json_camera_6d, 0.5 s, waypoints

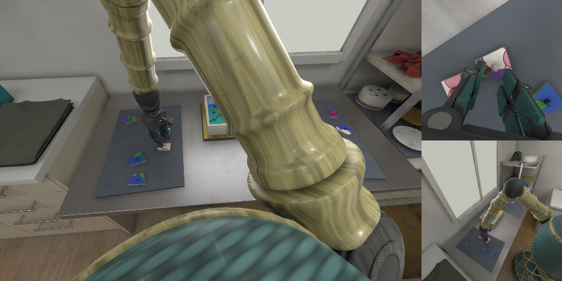R -219 -12 786, 0 64 77, -62 60 -50, 30. Base. Head -32 50. Camera 1430, 0 -64 -77
{"arm": {"position": [-0.219, -0.012, 0.786], "rotation": [0.787, 0.474, -0.395, -0.617, 0.604, -0.504], "gripper": 0.030}, "base": [0.000, 0.000, 0.000], "head": [-0.550, 0.872]}

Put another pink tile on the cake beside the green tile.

{"arm": {"position": [-0.218, 0.001, 0.799], "rotation": [0.784, 0.477, -0.396, -0.620, 0.603, -0.502], "gripper": 0.030}, "base": [0.000, 0.000, 0.000], "head": [-0.549, 0.871]}
